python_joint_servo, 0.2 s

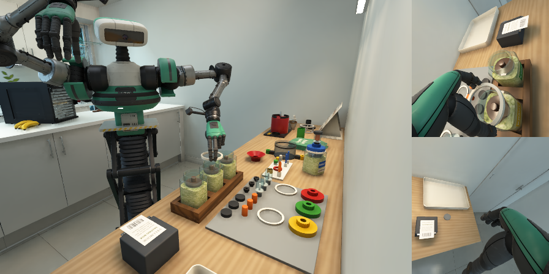R joints 113 35 -75 94 -102 96 -123, 500 -95 547, 0 0 -100, 100 0 0, 96, tips 15 -12 123, 21 106 124, 4 106 125, -13 107 122, -28 104 102. L joints 46 100 -71 132 50 -34 42, 369 326 186, 2 1 -100, -98 21 -2, 85, tips 15 3 124, 24 -97 125, 6 -98 125, -10 -42 56, -22 -42 51. Torso joints 370. Base. Camera 1147 64 491, -92 28 -27, 29 96 -1
right.servo_j([1.967, 0.619, -1.310, 1.648, -1.783, 1.684, -2.153])
right.gripper.move(0.096)
right.move_thumb(0.015, -0.012, 0.123)
right.move_index(0.021, 0.106, 0.124)
right.move_middle(0.004, 0.106, 0.125)
right.move_ring(-0.013, 0.107, 0.122)
right.move_little(-0.028, 0.104, 0.102)
left.servo_j([0.806, 1.741, -1.238, 2.304, 0.875, -0.597, 0.736])
left.gripper.move(0.085)
left.move_thumb(0.015, 0.003, 0.124)
left.move_index(0.024, -0.097, 0.125)
left.move_middle(0.006, -0.098, 0.125)
left.move_ring(-0.010, -0.042, 0.056)
left.move_little(-0.022, -0.042, 0.051)
torso.move(0.370)
base.move(0.000, 0.000, 0.000)

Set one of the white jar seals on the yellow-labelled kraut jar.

right.servo_j([1.967, 0.619, -1.311, 1.647, -1.783, 1.683, -2.153])
left.servo_j([0.793, 1.717, -1.257, 2.287, 0.825, -0.586, 0.766])
left.gripper.move(0.070)
left.move_thumb(0.015, -0.015, 0.125)
left.move_index(0.023, -0.089, 0.126)
left.move_middle(0.006, -0.090, 0.125)
left.move_ring(-0.010, -0.042, 0.057)
left.move_little(-0.022, -0.042, 0.050)
